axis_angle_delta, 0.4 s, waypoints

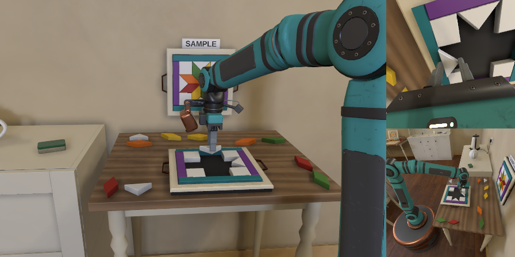R 686 -25 62, 0 0 -100, -95 32 0, 37. Base. Camera -121 414 424, 86 -39 -31, -41 -91 1

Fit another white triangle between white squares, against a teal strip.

position: 0.4 -0.1 -1.5; rotation: 0.30 0.95 -0.01 0.4; gripper: 0.1
base: 0.0 0.0 0.0
